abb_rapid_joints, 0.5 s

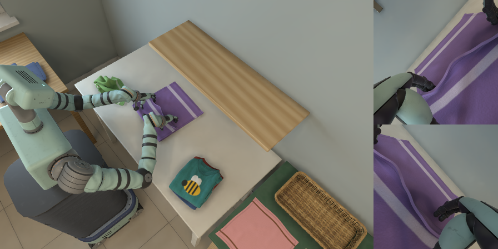R joints 45 25 -39 91 37 -89 77, 578 -106 18, 7 0 -100, 100 -2 7, 76, tips 13 -9 102, 18 78 105, 3 80 105. L joints 39 13 -27 90 29 -92 66, 571 85 19, 6 0 -100, -100 1 -6, 76, tips 12 4 104, 18 -82 105, 3 -86 104. Torso joints 230. Base. Camera 170 -743 1276, 33 39 -86, 77 -64 0
T_ROB_R: MoveAbsJ [44.5,24.9,-38.8,90.5,37.3,-89.0,77.2], vmax, fine, tool0;
T_ROB_R: g_MoveTo 76.0;
T_ROB_R: Set_thumb [12.9,-9.4,102.0];
T_ROB_R: Set_index [17.7,78.3,105.1];
T_ROB_R: Set_middle [3.3,80.1,104.6];
T_ROB_L: MoveAbsJ [38.8,13.1,-27.5,90.4,29.0,-91.6,65.7], vmax, fine, tool0;
T_ROB_L: g_MoveTo 75.5;
T_ROB_L: Set_thumb [12.4,4.3,103.5];
T_ROB_L: Set_index [17.5,-81.5,104.6];
T_ROB_L: Set_middle [3.4,-86.2,103.6];
Set_torso [230.1];
Set_base [0.0,0.0,0.0];

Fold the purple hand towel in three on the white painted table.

T_ROB_R: MoveAbsJ [45.2,24.7,-39.1,88.5,36.7,-87.1,76.4], vmax, fine, tool0;
T_ROB_R: g_MoveTo 62.6;
T_ROB_R: Set_thumb [13.0,1.9,103.9];
T_ROB_R: Set_index [17.7,77.1,105.3];
T_ROB_R: Set_middle [3.8,76.7,105.7];
T_ROB_L: MoveAbsJ [39.6,13.2,-27.6,88.4,28.7,-89.9,65.1], vmax, fine, tool0;
T_ROB_L: g_MoveTo 38.9;
T_ROB_L: Set_thumb [12.8,-17.7,104.0];
T_ROB_L: Set_index [17.3,-66.4,105.7];
T_ROB_L: Set_middle [3.5,-71.0,104.9];
